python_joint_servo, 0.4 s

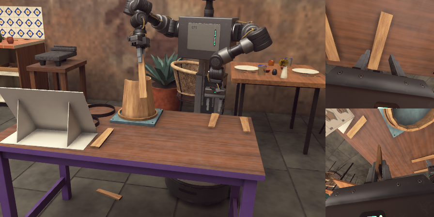R joints 112 18 -105 71 -70 18 63, 679 -142 1104, 26 21 -94, -96 13 -23, 13. L joints 93 24 -122 116 -59 -9 10, 423 184 822, -3 -2 -100, 21 -98 2, 54. Torso joints 738. Base. Camera 2023 632 1380, -85 -41 -33, -44 90 2
right.servo_j([1.961, 0.312, -1.833, 1.233, -1.219, 0.313, 1.100])
right.gripper.move(0.013)
left.servo_j([1.622, 0.424, -2.136, 2.021, -1.031, -0.152, 0.174])
left.gripper.move(0.054)
torso.move(0.738)
base.move(0.000, 0.000, 0.000)

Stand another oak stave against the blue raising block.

right.servo_j([2.127, 0.286, -2.159, 1.119, -1.306, 0.575, 1.386])
right.gripper.move(0.000)
left.servo_j([1.596, 0.406, -2.161, 2.030, -1.035, -0.218, 0.170])
torso.move(0.739)
base.move(0.000, 0.000, -0.001)
